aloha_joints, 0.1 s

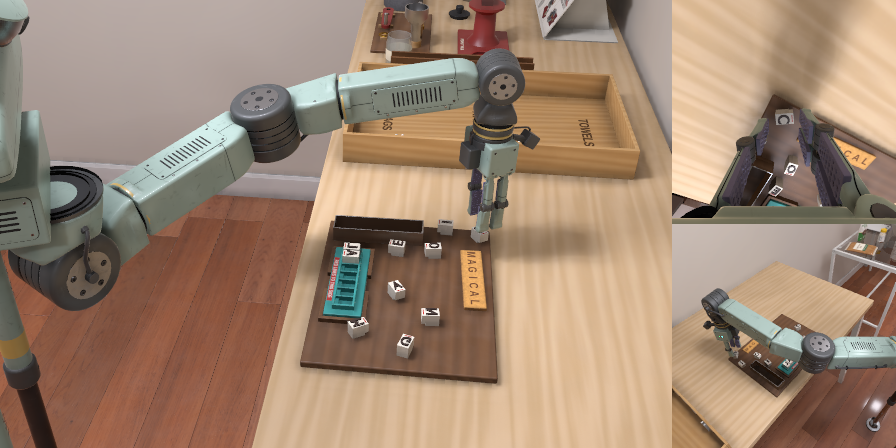R joints -34 102 87 50 82 100 -22, 885 94 69, -1 -1 -100, 9 -100 0, 38. Torso joints 618. Base. Camera 332 -954 852, 22 79 -57, 96 -27 0
[-0.586, 1.775, 1.523, 0.867, 1.436, 1.748, -0.390, 0.32, 0.618, 0.000, 0.000, 0.000]

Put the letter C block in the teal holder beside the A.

[-0.594, 1.775, 1.523, 0.883, 1.440, 1.736, -0.397, 0.32, 0.618, 0.000, 0.000, 0.000]
